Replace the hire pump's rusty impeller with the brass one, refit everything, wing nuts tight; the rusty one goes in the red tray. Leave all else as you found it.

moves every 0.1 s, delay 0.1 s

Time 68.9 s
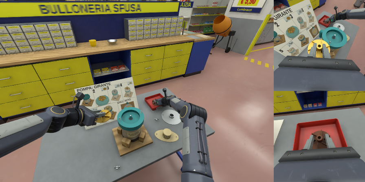C537 R547680449468560573592501539040e565606337 L459618354546559567582500443019e416544247

L553501515500502500500
L550501514500502500500
L544501513
L538503510501501500500
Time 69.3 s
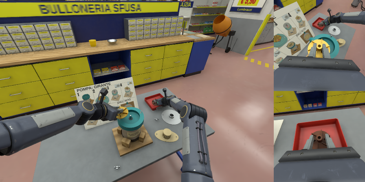C537 R547680448468560573592501539040e565606337 L484618362547559565581500441019e428544261

L528507507501501500500
L516512504
L508516501
L502517499
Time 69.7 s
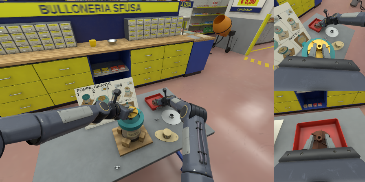C537 R547680448468560573592501539040e564606337 L493624364548559565580501440019e432547268

L499513499
hold
L499501498
hold
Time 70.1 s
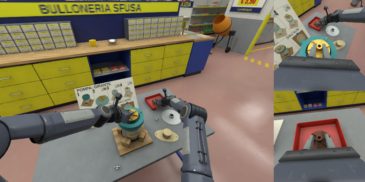C537 R547680448468560573592501539040e565606337 L493628364548559565580501440019e430549271

hold
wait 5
L498499499500501499500
L498501499
L498502498
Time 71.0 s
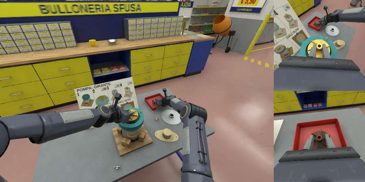C537 R547680448468560573592501539040e565606337 L493628364549559564580500439019e428549272

L499502498
L500502498
L499503499
L499503499
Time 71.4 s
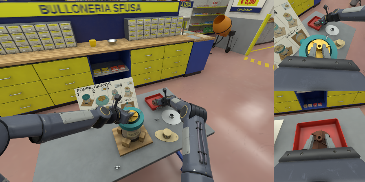C537 R547680448468560573592501539040e565606337 L493630364549559564580500439019e427550273

L499503499
L499503499
L499503499
L500504499
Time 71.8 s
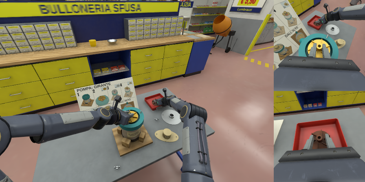C537 R547680448468560573592501539040e565606337 L493632364549559564579500439019e426552275

L500504499501500500500
L499504498
L499504498
L499504499
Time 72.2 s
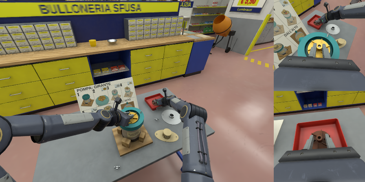C537 R547680448468560573592501539040e565606337 L493634364549558565580501439019e424553276

L500504499
L499503499
hold
L499499499
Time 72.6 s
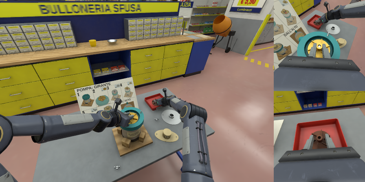C537 R547680449468560573592501539040e565606337 L493635364549558565579501439019e423554278

hold
hold
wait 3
L500499499500500500521
hold
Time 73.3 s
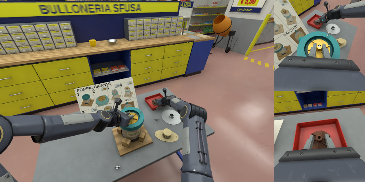C537 R547680448468560573592501539040e564606337 L493635364549558565579500439019e424554277

hold
hold
hold
L499500498
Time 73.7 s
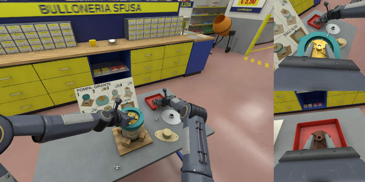C537 R547680448468560573592501539040e565606337 L493635364549559565579500439040e424554277

hold
hold
hold
L498489497
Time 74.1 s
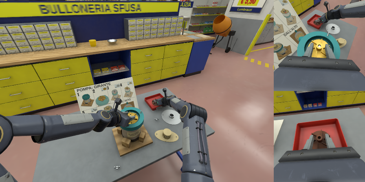C537 R547680448468560573592501539040e565606337 L493635364549558565579500439040e424554277

L496478494
L491467490
L483462485501501500500
L473466480504507501500
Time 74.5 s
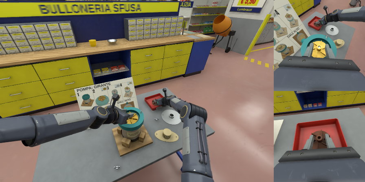C537 R547680448468560573592501539040e564606337 L489622360550558565579501439040e426546265

L464476476506514503500
L457483474507516504500
L456486472508517503500
L455487471508517503500
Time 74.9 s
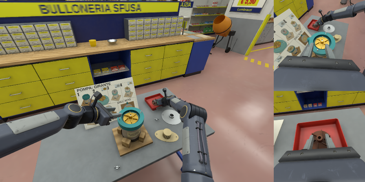C537 R547680449468560573592501539040e565606337 L472614350560555558564511424040e412546250

L454487472508517503500
L455487472508517503500
L454488471508517504500
L455488471507517504500
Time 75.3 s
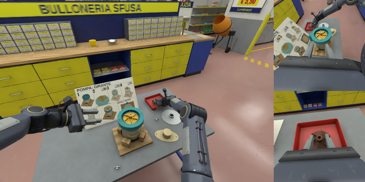C537 R547680449468560573592501539040e565606337 L452609338571552549543524413040e410546238

L454487471507517503500
L455489473507516503500
L458489474507515503500
L464491477506513503500
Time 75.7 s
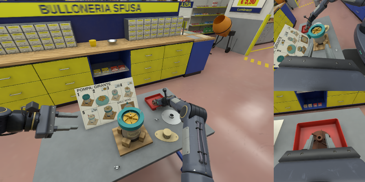C537 R547680449468560573592501539040e565606337 L436604328577551538523533409040e410545235

L471493482504511502500
L480495487503508501500
L486497491502505501500
L493499495
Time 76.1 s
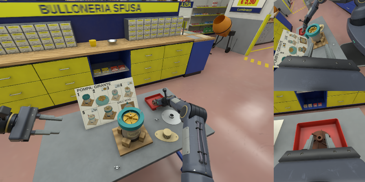C537 R547680449468560573592501539040e565606337 L425602321581551530509539409040e408546235

hold
hold
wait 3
L501500500
L502500500
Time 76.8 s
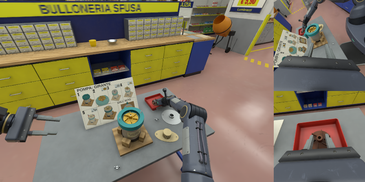C537 R547680449468560573592501539040e565606337 L423602321581551529508540409040e408547236

hold
hold
hold
R501490496
R502479492500500500530
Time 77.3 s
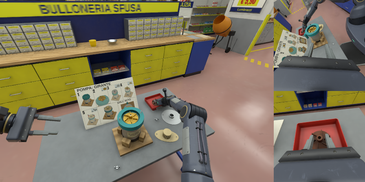C537 R547680448468560573592501539040e565604337 L424602321581551529508540409040e408547236

R501467485
R498461478
R495458471500499500500
R492459468500498500500
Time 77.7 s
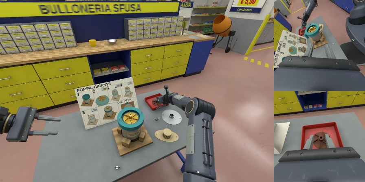C537 R547668443469560573592501539040e568592332 L424602321581551529508540409040e408547236

R491458466 L500499499
R490458466501499500500
R490458465
R491459465500499500500
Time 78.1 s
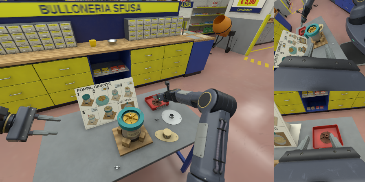C537 R543650429467559574591500540070e571573320 L424602321581551529508540409040e408547236

R492459463500498500500
R495462462
R498465460500498501500
R503468457
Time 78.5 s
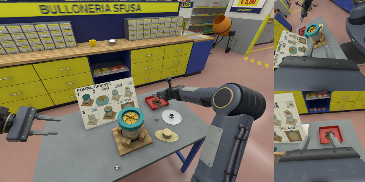C537 R540633414466559573591500542070e570557305 L424602321581551529508540409040e408547236

R511479454500499500500
R519493455500499500500
R528511464
R533527475500498500500
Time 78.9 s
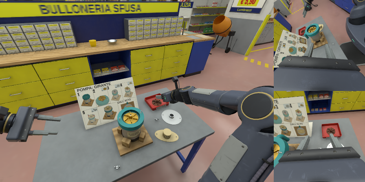C537 R545625393465558573590500543070e575548284 L424602321581551529508540409040e408547236

R533538488
R532543496500498501500
R530544501
R529543504501499500500
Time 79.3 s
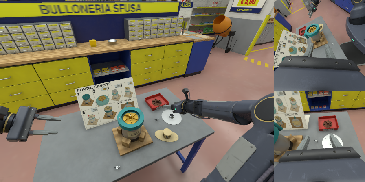C537 R557639388463558572589500546070e581553287 L424602321581551529508540409040e408547236

R528544505501499500500
R528543506
R526543507500499500500e524534520
R523539507e521534518
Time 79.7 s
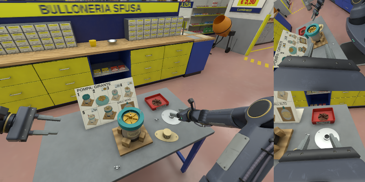C537 R571661391461557572588500547070e594569299 L424602321581551529508540409040e408547236

R515532509
R507525510
R501517510
R497509508
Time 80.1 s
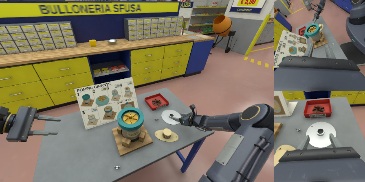C537 R576673395461557572588501548070e598578304 L424602321581551529508540409040e407547236

R497502504501500500500
hold
hold
hold
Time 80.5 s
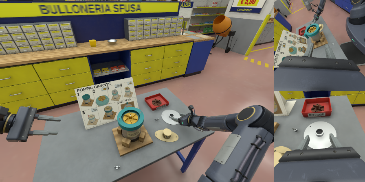C537 R575676397461557572588500548070e599581306 L424602321581551529508540409040e407547236

R496505506
R492511514500499500500
R489514519
R489514519500500500482
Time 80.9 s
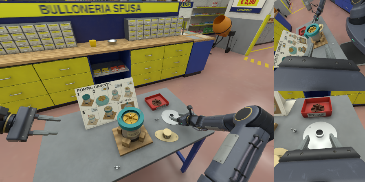C537 R573679401460557572587500549070e598586311 L424602321581551529508540409040e407547236

R492511514500500500500
R494507509
R497503504
R499500501
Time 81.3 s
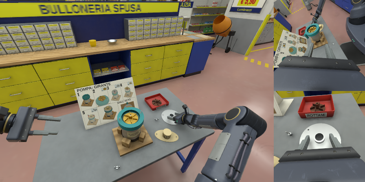C537 R570684407460557571587501549055e596590315 L424602321581551529508540409040e408547236

hold
R500499499500500499460
R500499499500500499460
R500499499500500500462
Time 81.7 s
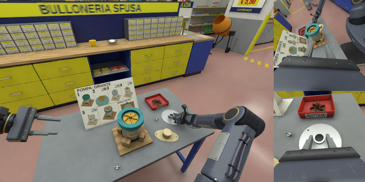C537 R570684407460557571587500549038e596590315 L424602321581551529508540409040e408547236

hold
hold
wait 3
R500489499
R499478499
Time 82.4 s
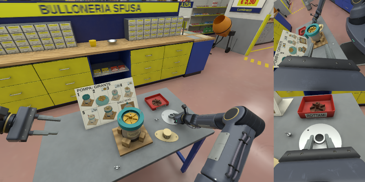C537 R570683407460557571587500549038e596589314 L424602321581551529508540409040e407547236

R497464498
R495454497501499500500
R490450494500496500500
R483449492500493500500
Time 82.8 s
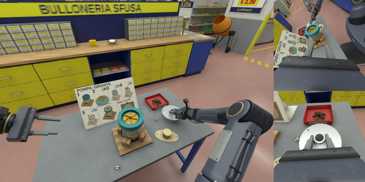C537 R569668406459557571587500550038e592579311 L424602321581551529508540409040e408547236

R479450490500491500500
R479451489500491500500
R478451488500491500500
R476451487500491501500
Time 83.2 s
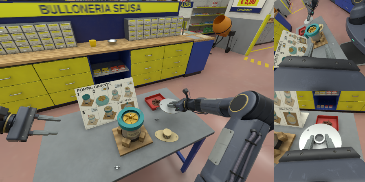C537 R559644402450558564579500562038e582562302 L424602321581551529508540409040e408547236

R473453485500490501500
R470456483501490500500
R465463480501490500500
R460468477500489500500
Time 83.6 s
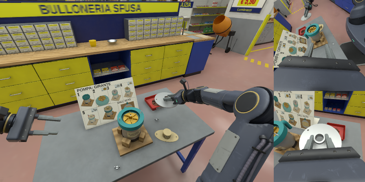C537 R546626395441557557569500572038e576553294 L424602321581551529508540409040e408547236

R457476475500489500500
R454482473500489501500
R454491473500490501500
R452496472500491500500
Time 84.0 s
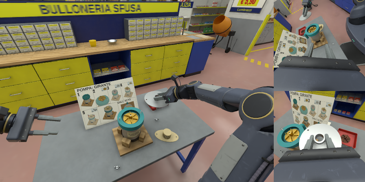C537 R529619386433557548558500581038e574549289 L424602321581551529508540409040e408547236

R452500471500491500500
R452500470500491500500
R456501473500491500500
R458501474500492500500
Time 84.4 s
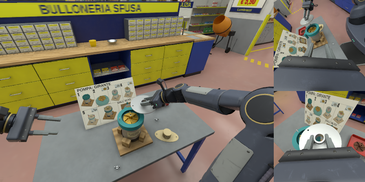C537 R508619374428558538547500588038e571547286 L424602321581551529508540409040e408547236

R464502477500493501500
R470504480500494501500
R481509488500496500500
R489513493500498500500
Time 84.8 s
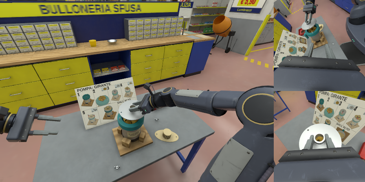C537 R492622365424558531538500593038e569547288 L424602321581551529508540409040e408547236

R495514496
R500511497
R501506499
hold
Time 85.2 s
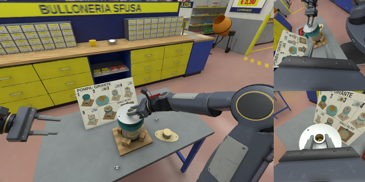C537 R491627364424558530537500593038e569548290 L424602321581551529508540409040e408547236

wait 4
R501499499
hold
R501499499
R501499499
hold
hold
R501500499
R501502499
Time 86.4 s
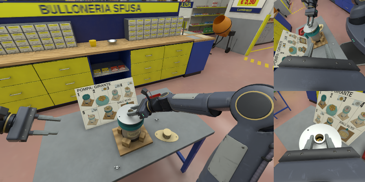C537 R491627364424558530537500593038e569549291 L424602321581551529508540409040e408547236

R500503499
R500503499
R501502499
R501502499
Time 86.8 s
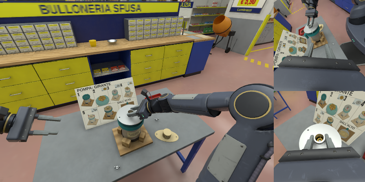C537 R491629364424558530537500593038e569549292 L424602321581551529508540409040e408547236

R500502499
R500503499
R501504499
R501504499
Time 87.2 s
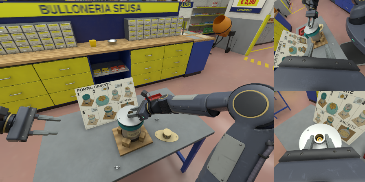C537 R491630364424558530537500593038e569550293 L424602321581551529508540409040e408547236

R501504499
R500504499
R500504499
R500504499
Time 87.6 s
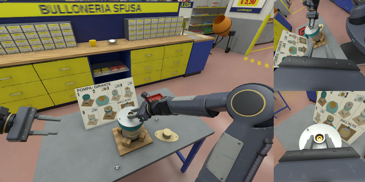C537 R491633364424558530537500593038e570551295 L424602321581551529508540409040e408547236

R501503499
R501499499500500500500
hold
hold
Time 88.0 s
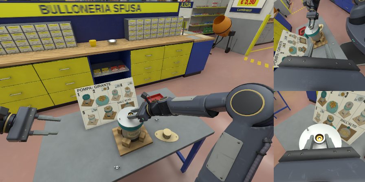C537 R491633364424557530537500593038e570551295 L424602321581551529508540409040e408547236

hold
hold
hold
R501499499500500500518
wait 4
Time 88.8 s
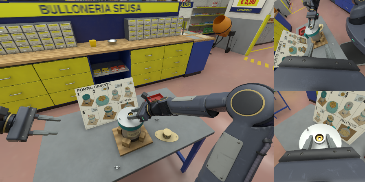C537 R491633364424557530537500593056e570551295 L424602321581551529508540409040e408547236

hold
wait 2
R503490498
R509481496500500500529
R522478493500502500500
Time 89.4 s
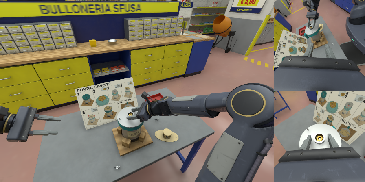C537 R492632364424557530537500593056e570550293 L424602321581551529508540409040e408547236

R535481492500505500500
R546489491500507500500
R551496490500508500500
R555500490499509499500
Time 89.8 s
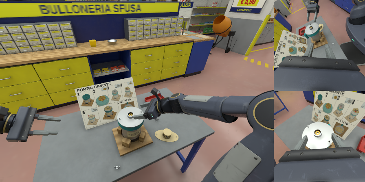C537 R508624361427557536545500590085e572545277 L424602321581551529508540409040e408547236

R554501490499509499500
R554505490500510499500
R553511490500511499500
R549519491499511499500
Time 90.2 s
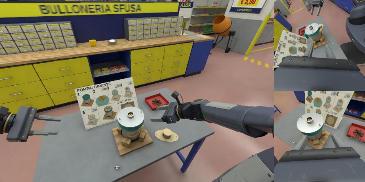C537 R532625356433558547557500582085e572543267 L424602321581551529508540409040e408547236

R546527492499511499500
R538536493500511500500
R532543494500511500500
R526549494499510499500
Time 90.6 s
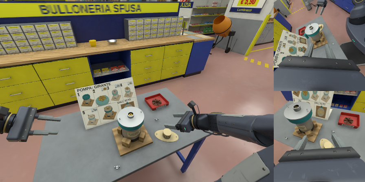C537 R548636354441559555569500573085e573544269 L424602321581551529508540409040e407547237

R520549496499509499500
R518549497499510499500
R515545498500509499500
R508538501500506499500
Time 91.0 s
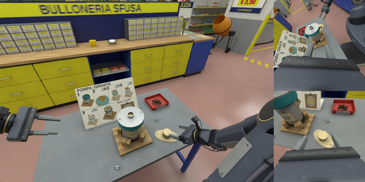C537 R559660352451560563580501560085e582553288 L424602321581551529508540409040e407547236

R502530504500504499500
R498519507
R496510507
R496503504
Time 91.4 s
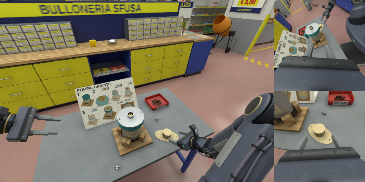C537 R559671354455560566582500557085e586560297 L424602321581551529508540409040e407547236

hold
hold
hold
R497504504
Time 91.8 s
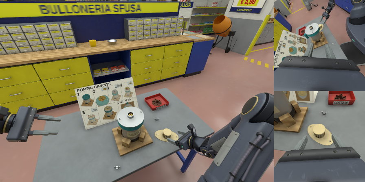C537 R559672355455560566582500557085e586561297 L424602321581551529508540409040e408547236

R493509510
R489513514
R487514516
R488514516
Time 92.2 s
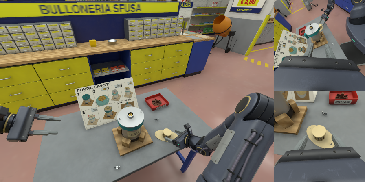C537 R555676360455560566582500557085e586564302 L424602321581551529508540409040e407547236

R490513514500500500484
R492510510
R494506507
R497502503
